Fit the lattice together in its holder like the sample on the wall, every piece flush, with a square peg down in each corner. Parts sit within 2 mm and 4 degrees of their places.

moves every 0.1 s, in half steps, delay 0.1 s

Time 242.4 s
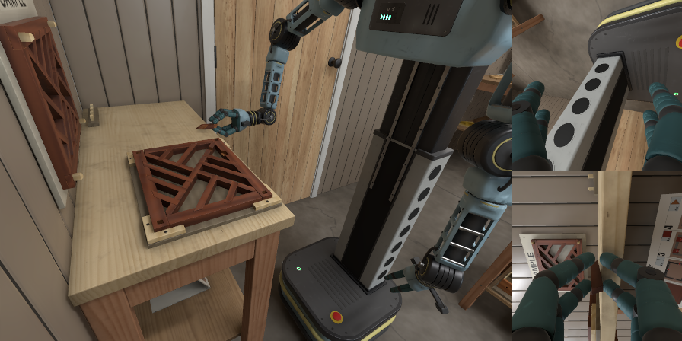C531 R464587470413500451500600500001t519492631i519510631m481514632r481486632e525514517 L629666374529580552408539491112t519566631i519434631m481434631r481566631e613547358

R503490499526500514500t500502499i500497499m500495498r500506498
R503480499550500529500t500504497i500493496m500489496r500512496
R504474497569500540500t500503498i500496497m500493498r500509498
R505474496576500544500
R505478491578500545500
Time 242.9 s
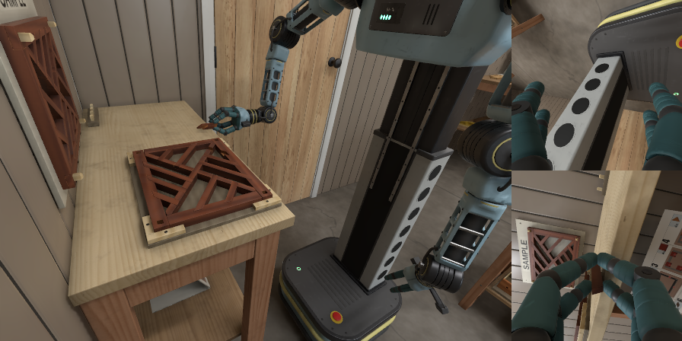C531 R464585470413501451485595528000t519495630i519507630m481514631r481488632e525512519 L629666374529580552408539491112t519566631i519434631m481434631r481566631e613547358

R506480489578498545500m500493498
R507482488578498545500r500507497
R508484489580498545500
R509488487579500547500
R510492485579500547500e493498496
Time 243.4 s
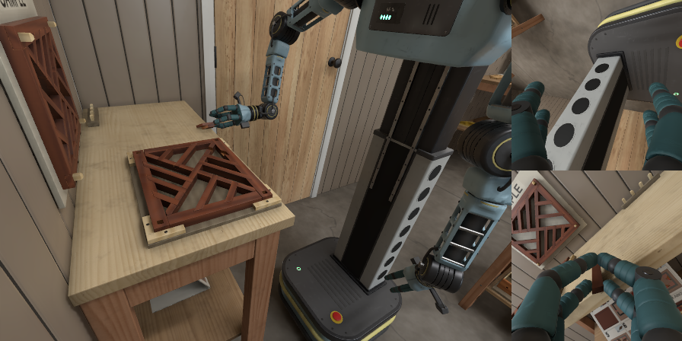C531 R465581468413501451460557572000t519495631i519507630m481514632r481488632e524509520 L629666374529580552408539491112t519566631i519434631m481434631r481566631e613547358

R511498483580500545500 Le500500500
R510502485575500543500
R508502489554498531500
hold
Rt500498500i500501499m500496498r500503498
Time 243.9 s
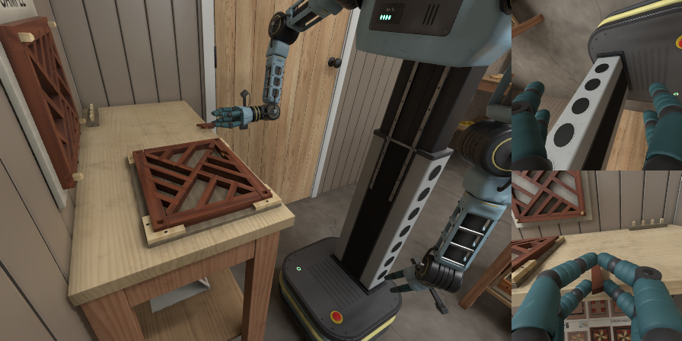C531 R467581465413500451451505587000t519495631i519507630m481514632r481488632e524510519 L629666374529580552408539491112t519566631i519434631m481434631r481566631e613547358

R501498498504500502500t500490500i500508500m500502499r500496499
Rt500485501i500513501m500507500r500492500
Rm500507500r500492500
Rm500506500
Rt500497500m500503500
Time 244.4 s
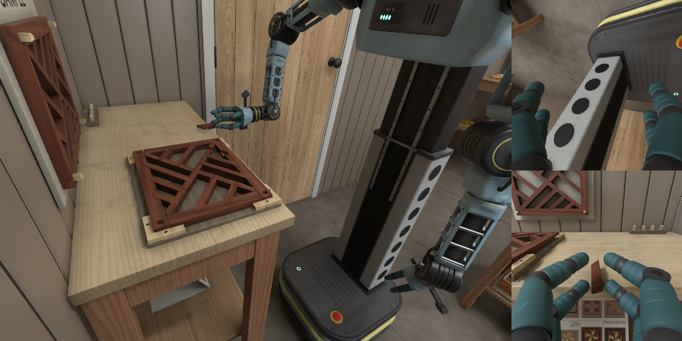C531 R467581465413500451451500587019t519482631i519517631m481518631r481482631e524510519 L629666374529580552408539491112t519566631i519434631m481434631r481566631e613547358

Rm500501500
R504500502
R512500507
R521494511
R527468512
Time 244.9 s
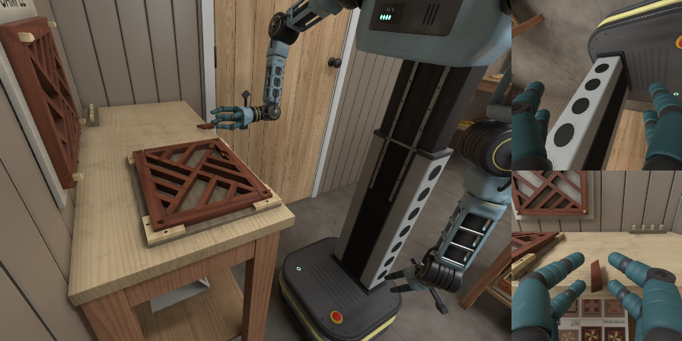C531 R467581465413500451451500587025t519479631i519520631m481521631r481479631e524510519 L629666374529580552408539491112t519566631i519434631m481434631r481566631e613547358

R526446512
R519448508
hold
hold
hold
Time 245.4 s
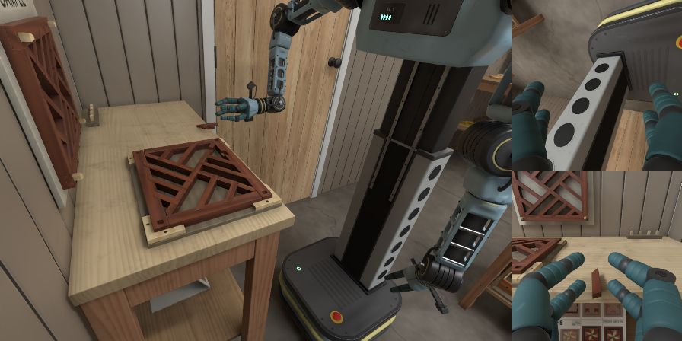C531 R471574467413501451451500587025t519479631i519520631m481521631r481479631e524503523 L629666374529580552408539491112t519566631i519434631m481434631r481566631e613547358

hold
R501496498494500490500t500501500i500499500m500499500r500501500
R501492498486502476500t500504498i500494498m500494498r500507498
R497488496475504454500t500503500i500497500m500497500r500504500
R496490495464508435500t500504499i500494498m500494498r500506498
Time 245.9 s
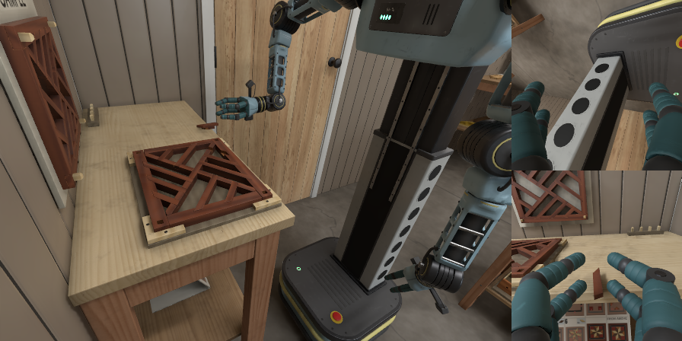C531 R471573467413505451452507587021t519481631i519518631m481519631r481481631e525502524 L629666374529580552408539491112t519566631i519434631m481434631r481566631e613547358

R494492494459512421500t500501501i500500501m500500501r500500501
R494494494455518414500t500503499i500495499m500495499r500505499
R494494494455524414500t500499501i500502501m500501501r500498501
R494494494457530415500t500499500
R494494494461536417500
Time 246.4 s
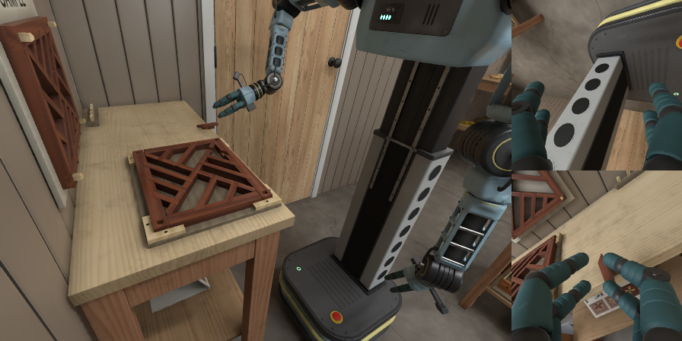C531 R469573466419539455480554582015t519483631i519515631m481515630r481485631e526488529 L629666374529580552408539491112t519566631i519434631m481434631r481566631e613547358

R492494493462542418500
R492494493466548420500m500501500
R491494491469552422500
R493494492473558424500
R491494491475562425500
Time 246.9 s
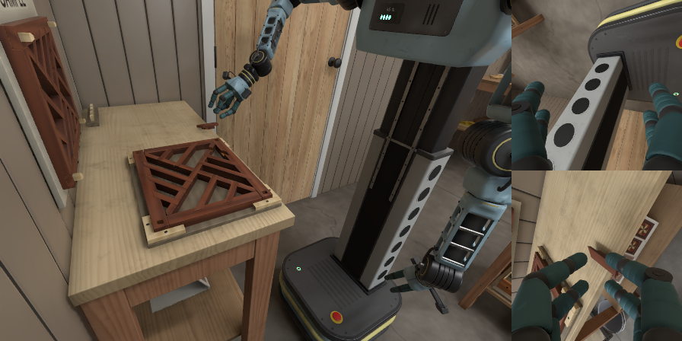C531 R467573466440572466547566559019t519482631i519517631m481517631r481482631e527478530 L629666374529580552408539491112t519566631i519434631m481434631r481566631e613547358

R493496492481566426500
R494498490484570428500
R497498489491574429500
R498498487494576431500
R497498489501578435500
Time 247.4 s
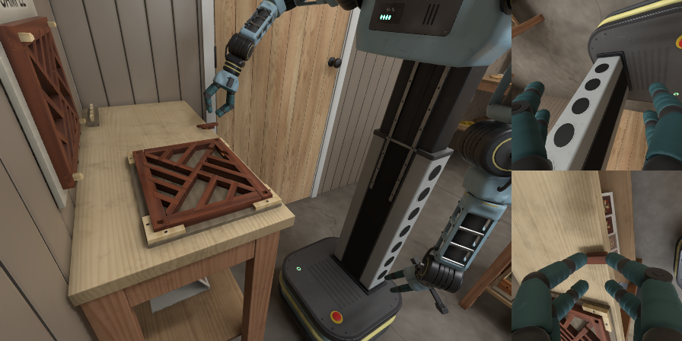C531 R465573465465591479590539521019t519482631i519517631m481517631r481482631e524482529 L629666374529580552408539491112t519566631i519434631m481434631r481566631e613547358

R495498488506580438500
R493500492513582441500
R493500492521584445500e450562437
R493500492528584449500
R492500493533584452500 L503500499
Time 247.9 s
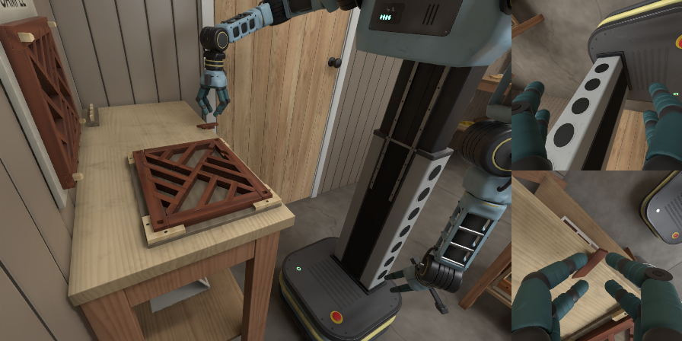C531 R464573463499600495594499467019t519482631i519517631m481517631r481482631e516495520 L628666374529580552408539491112t519566631i519434631m481434631r481566631e613547358

R492502493537582456500
R494506494541578461500
R496508495539564469500
R497508496532548479500
R501506498522528489500
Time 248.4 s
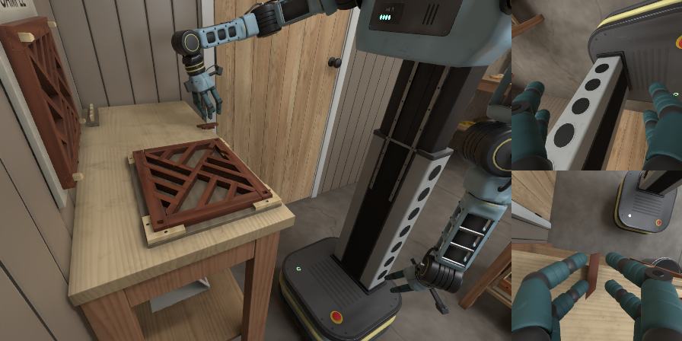C531 R462574462531595511562489422019t519482631i519517631m481517631r481482631e506504502 L629666374529580552408539491112t519566631i519434631m481434631r481566631e613547358

hold
R502500501
hold
hold
R502498501500500500500
R502506501
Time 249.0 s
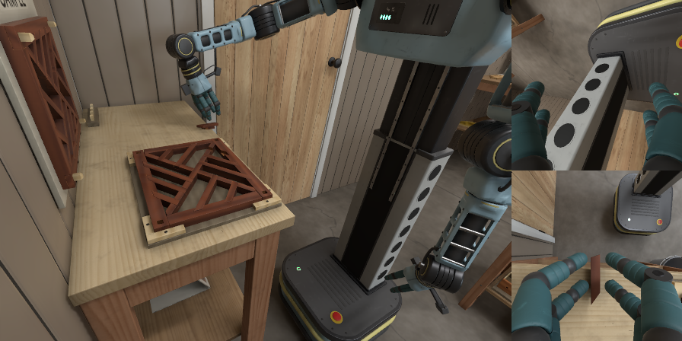C531 R462575462535593515554493416019t519482631i519517631m481517631r481482631e504506497 L629666374529580552408539491112t519566631i519434631m481434631r481566631e613547358

R504518502
R504530502
R504534500
R504530500
R503522499
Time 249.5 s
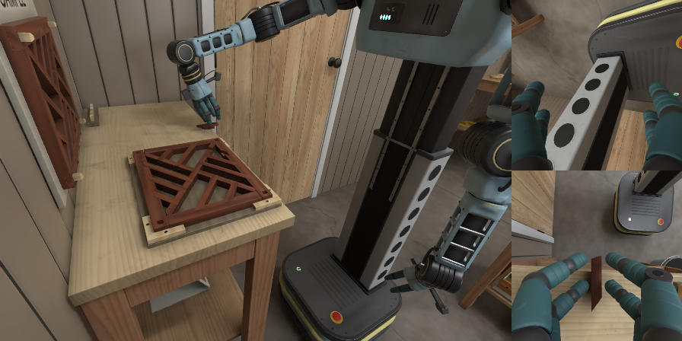C531 R462579462535592515554493416019t519482631i519517631m481517631r481482631e504507496 L629666374529580552408539491112t519566631i519434631m481434631r481566631e613547358

R503514499t500504500i500495500m500495500r500505500
R503508499
Rt500504500i500495500r500505500
R502502501t500504500i500495500m500495500r500505500
Rt500504500i500495500m500501500r500501500
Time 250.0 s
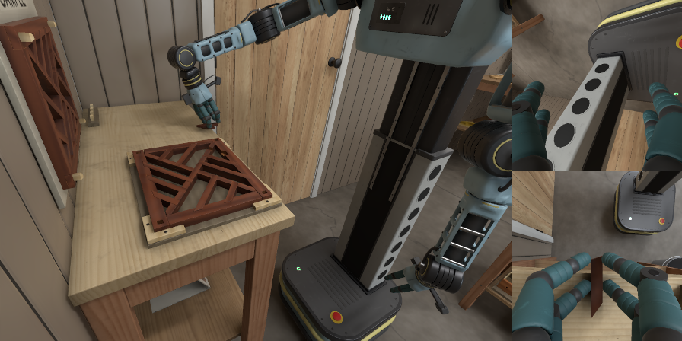C531 R463582462535593515554493416009t519487631i519512631m481514631r481486632e505509495 L629666374529580552408539491112t519566631i519434631m481434631r481566631e613547358

Rt500504501i500495500
Rt500504500i500495500m500500499r500500499
Rt500505500i500495500
R503494499t500506500i500496500m500499500
R503486499t500503499i500496498m500495499r500506498
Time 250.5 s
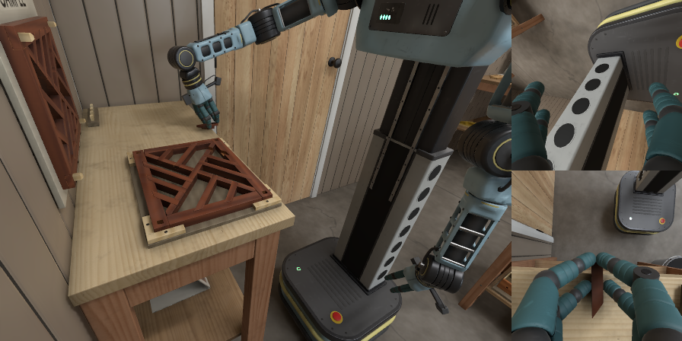C531 R462582463535593515554493416000t519493631i519507632m481515631r481486631e505509495 L629666374529580552408539491112t519566631i519434631m481434631r481566631e613547358

R503476499t500505497i500491495m500489496r500512496
R503468499t500501498i500496497m500495498r500507498
R503464499
R502464501
R502472501
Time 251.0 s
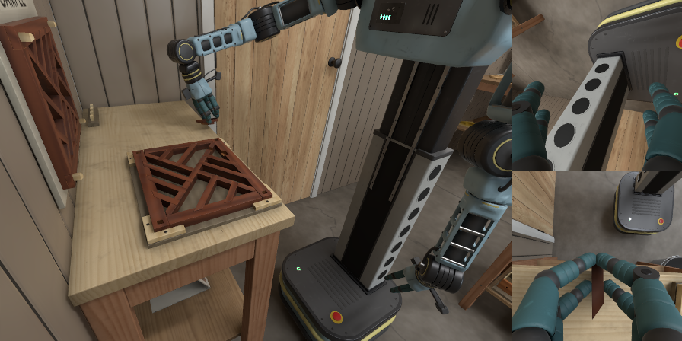C531 R462577462535593515554493416000t519493630i519506630m481514631r481488631e505507496 L629666374529580552408539491112t519566631i519434631m481434631r481566631e613547358

hold
hold
hold
hold
R506486489500486500500
R509476475500470500500
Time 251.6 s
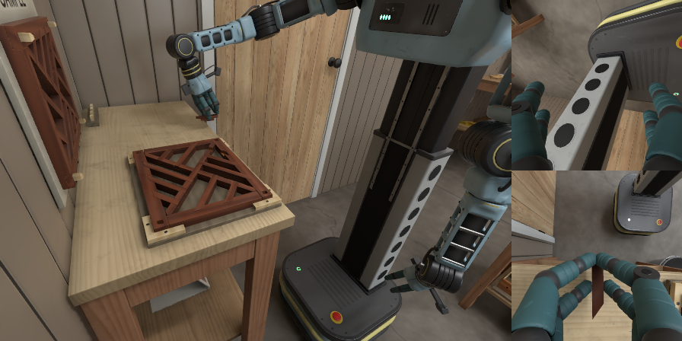C531 R462575463535593515554493416000t519493630i519506630m481514631r481488631e504506497 L629666374529580552408539491112t519566631i519434631m481434631r481566631e613547358

R514470453501442503500
R518474433501418503500
R521482416501400503500
R522488409501392503500
R522494405501390503500e483498448
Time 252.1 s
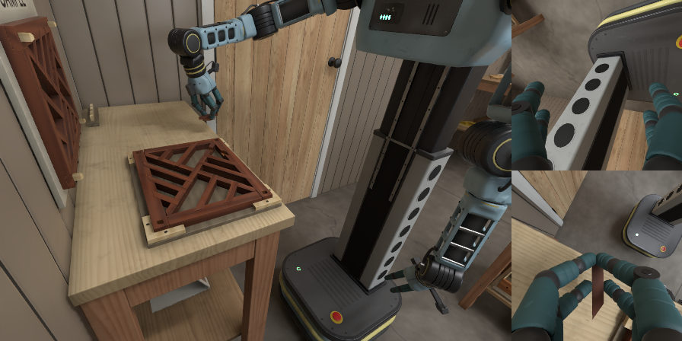C531 R465570449520593531591494459000t519493630i519506630m481514631r481488631e502506491 L629666374529580552408539491112t519566631i519434631m481434631r481566631e613547358

R523494403501388503500
R522496400501388503500
R523496399501388503500
R524496397501390503500
R525496395501390503500
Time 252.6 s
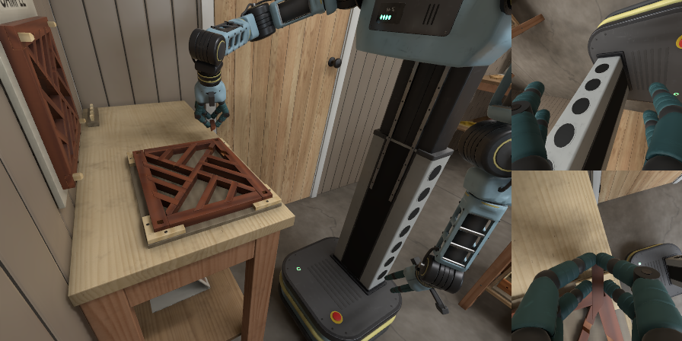C531 R468569431493593537595496530000t519493630i519506630m481514631r481488631e500506482 L629666374529580552408539491112t519566631i519434631m481434631r481566631e613547358

R524502397499390502500
R524508401500394500500
R521518418500414500500
R516524441499436502500
R510522465499462502500
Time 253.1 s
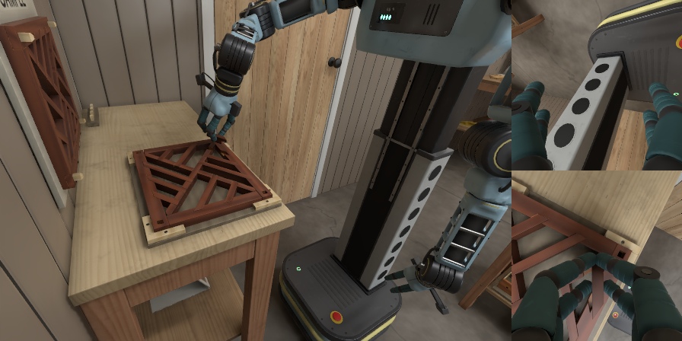C531 R472571411469592523551495586000t519493630i519506630m481514631r481488631e499506473 L629666374529580552408539491112t519566631i519434631m481434631r481566631e613547358

hold
hold
hold
hold
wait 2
R503498504
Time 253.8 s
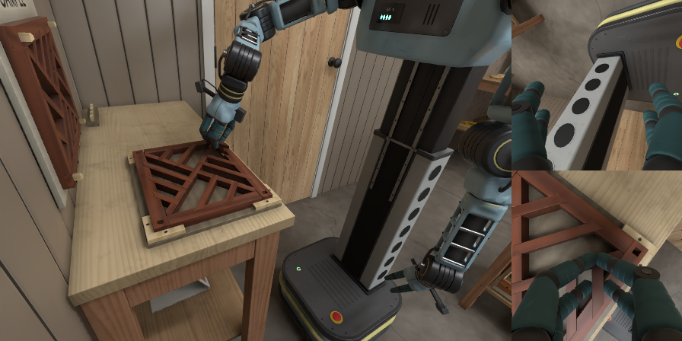C531 R473573407466592519541496591000t519493630i519506630m481514631r481488631e499506471 L629666374529580552408539491112t519566631i519434631m481434631r481566631e613547358

hold
hold
hold
R501506503
R501512503
R501516503
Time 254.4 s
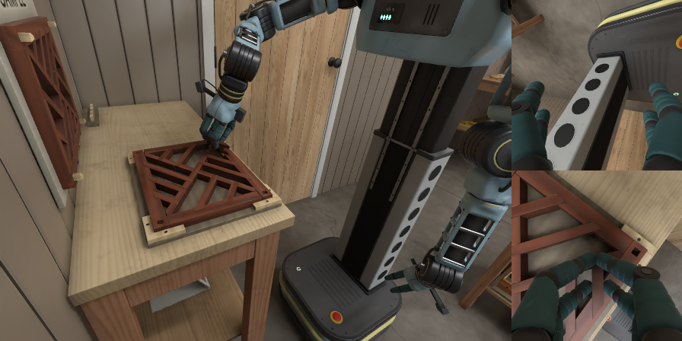C531 R473574408466592519541496591000t519493630i519506630m481514631r481488631e499507472 L629666374529580552408539491112t519566631i519434631m481434631r481566631e613547358

R501514503
R501510503
R502506501
R502504501
hold
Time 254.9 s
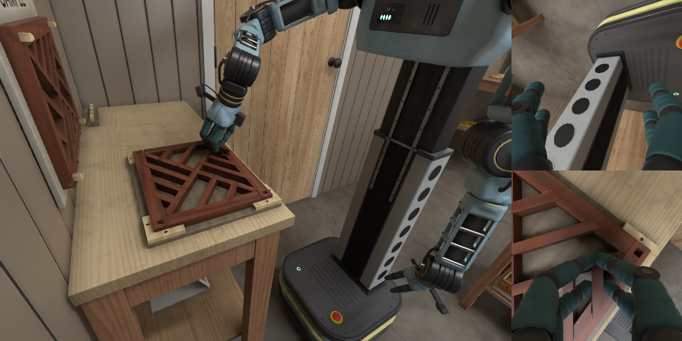C531 R472576408466592519541496591000t519493630i519506630m481514631r481488631e499507471 L629666374529580552408539491112t519566631i519434631m481434631r481566631e613547358

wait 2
Rt500501500i500498499m500496499r500504499
Rt500496500i500503500m500499499r500501499
Rt500492501i500509501m500502500r500497500
Rt500491500i500511501m500503500r500496500
Rr500496500
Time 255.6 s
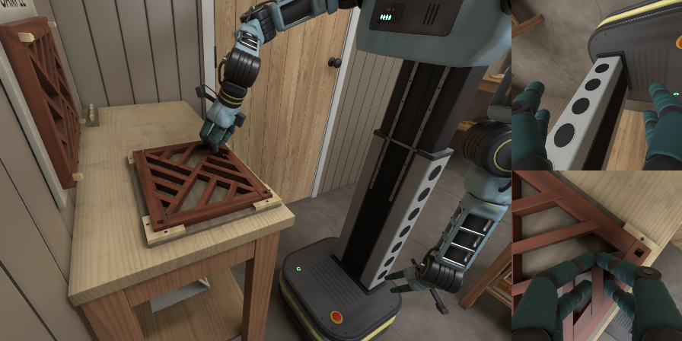C531 R472577408466592519541496591002t519490631i519508630m481515631r481486631e499508471 L629666374529580552408539491112t519566631i519434631m481434631r481566631e613547358

Ri500505500m500503501
hold
hold
R502492501m500502501
R502482501
R502478501497500501500t500504500i500495500m500495500r500505500
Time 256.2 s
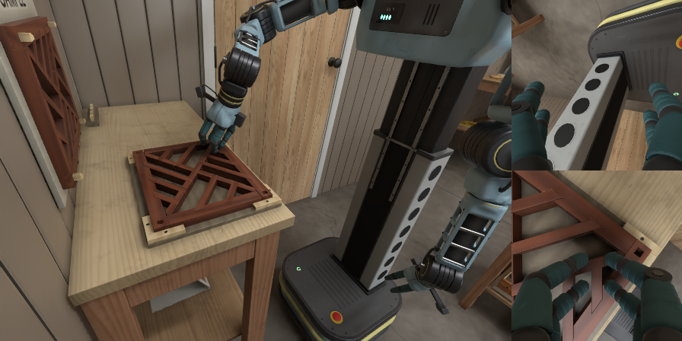C531 R472577408466592519541496591018t519483631i519517631m481517631r481483631e499507471 L629666374529580552408539491112t519566631i519434631m481434631r481566631e613547358

R502482501493502501500
R503492504490504501500t500504500m500494499
R503500504t500504500i500495500m500494499r500505500
R501506503t500504500i500495500m500495500r500505500
R502510501500500500500t500504500i500495500m500495500r500505500
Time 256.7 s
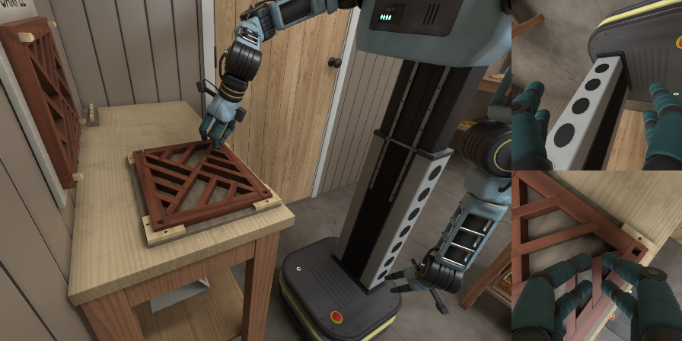C531 R473574408466593516542500591008t519488631i519512631m481512631r481487631e499507474 L629666374529580552408539491112t519566631i519434631m481434631r481566631e613547358

R502512501t500504500i500495500m500496500r500505500
R502512501t500504500i500495500m500495500r500505500
R502510501t500504500r500504500
R502510501t500501500i500497499m500497499r500503499
Rt500504498i500494497m500494497r500506497
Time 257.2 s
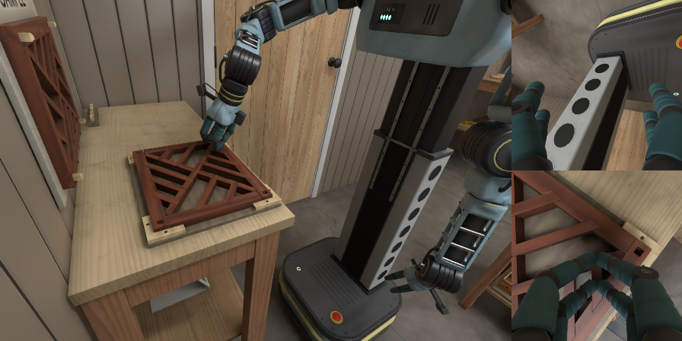C531 R473576408466593516542500591000t519493631i519506632m481507632r481493632e500508474 L629666374529580552408539491112t519566631i519434631m481434631r481566631e613547358

R502504501t500504498i500493497m500493497r500507497
hold
Rm500494498
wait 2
R502494501t500503499i500495498
R502484501
R502472501t500499499i500499498m500498498r500502498
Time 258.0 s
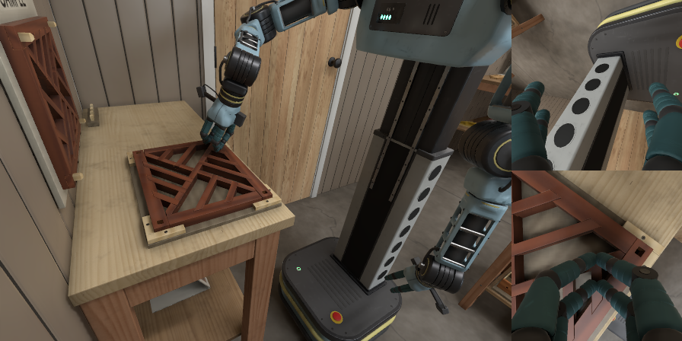C531 R473577408466593516542500591000t519493631i519506631m481506631r481493631e500508473 L629666374529580552408539491112t519566631i519434631m481434631r481566631e613547358

R502466501t500493500i500507499m500505499r500495499
R502474501t500489500i500512500m500510500r500490500
Rm500511500r500490500
hold
Rm500504500
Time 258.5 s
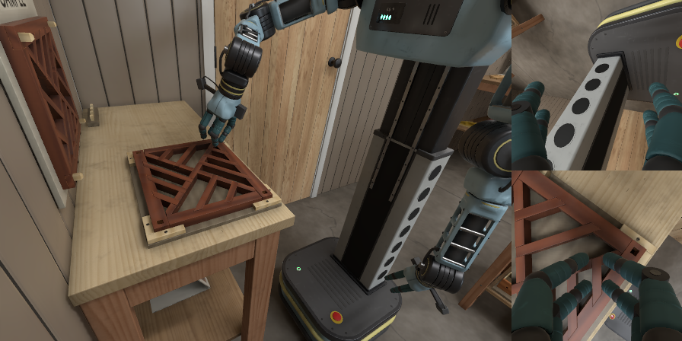C531 R473572408466593516542500591018t519483631i519516631m481516631r481484631e499506474 L629666374529580552408539491112t519566631i519434631m481434631r481566631e613547358

hold
hold
R502476501
R502456501
R502452501
R502464501
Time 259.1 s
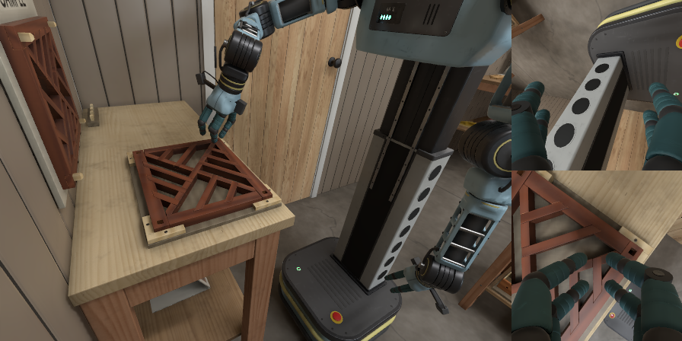C531 R473567408466593516542500591019t519482631i519518631m481517631r481483631e498504475 L629666374529580552408539491112t519566631i519434631m481434631r481566631e613547358

R502478501
hold
hold
hold
hold
B501497503
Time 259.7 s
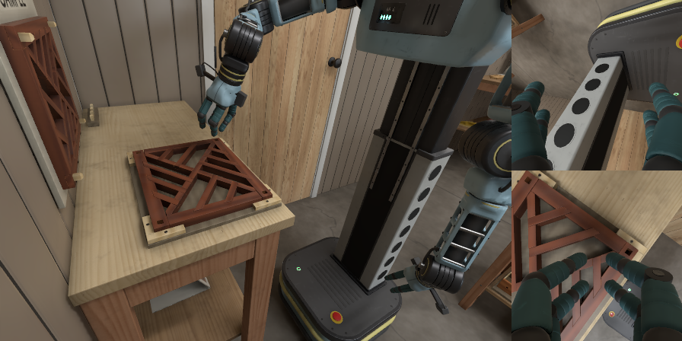C531 R473564408466593516542500591019t519482631i519518631m481517631r481483631e498503475 L629666374529580552408539491112t519566631i519434631m481434631r481566631e613547358

B505489511
B511478524
B517466536
B523456546
B527449554
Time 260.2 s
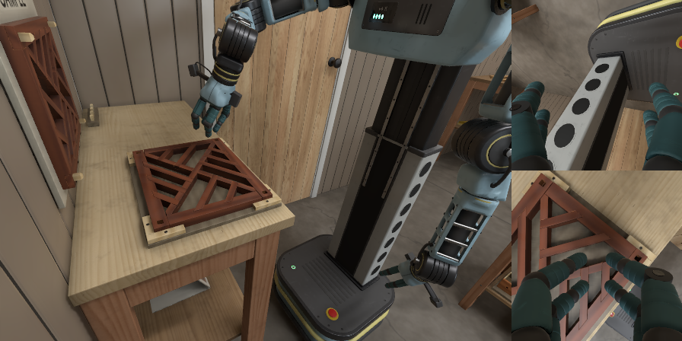C531 R467564405465593514537500593019t519482631i519518631m481517631r481483631e488503474 L625666381525580554409539486112t519566631i519434631m481434631r481566631e610547364

B529445559
B530443562
B530443561
B529446558
B525452551
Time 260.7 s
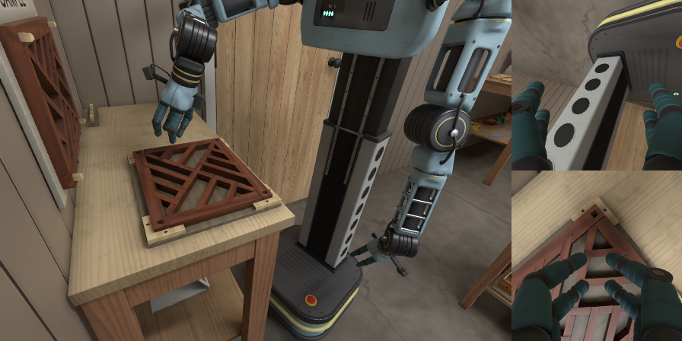C531 R446565393463593506516500599019t519482631i519518631m481517631r481483631e453503463 L606666402514580558414539467112t519566631i519434631m481434631r481566631e596547382

B521460543
B515470532
B509482519
hold
hold
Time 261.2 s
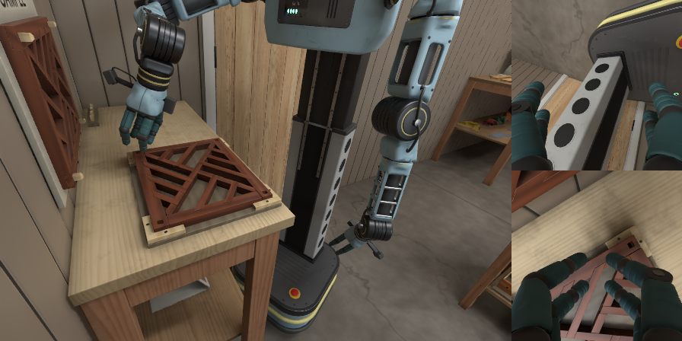C531 R434565382463593501502500600019t519482631i519518631m481517631r481483631e431503453 L591666414506580560420539455112t519566631i519434631m481434631r481566631e584547392

hold
hold
hold
hold
hold
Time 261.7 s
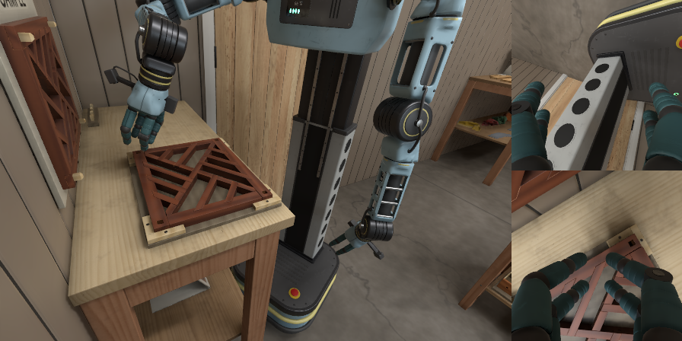C531 R435564382463593501502500600019t519482631i519518631m481517631r481483631e431503453 L592666413505580560420539455112t519566631i519434631m481434631r481566631e584547392

hold
R491486515494514499500t500501500i500499500m500499500r500501500
R475478532488530497500t500502500i500495499m500496499r500504499
R445476563477558493500t499500500i500499500m500499500r500501500
R420482590469582489500t500503499i500494498m500494498r500506498
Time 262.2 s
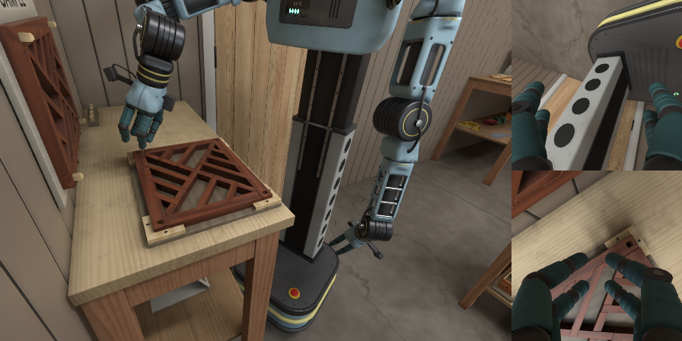C531 R434563383463593501508503600018t519483631i519517631m481516631r481483631e430503455 L592666413505580560420539455112t519566631i519434631m481434631r481566631e584547392

R402490609465600487500t500501500i500501500m500501500r500499500
R397498618465608484500
R395504619466610486500t500499501m500503501r500497501
R394506621469612486500
R394508621471612485500
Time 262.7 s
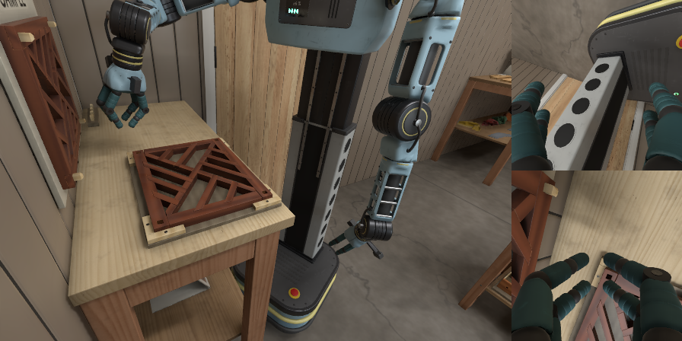C531 R415561404473596499569520570015t519484631i519515631m481515630r481485630e426500480 L591666414506580560420539455112t519566631i519434631m481434631r481566631e584547392

R394508621473614485500
R394510621475614484500
R394510621478614484500
R394510621481614485500
R395512619483614485500
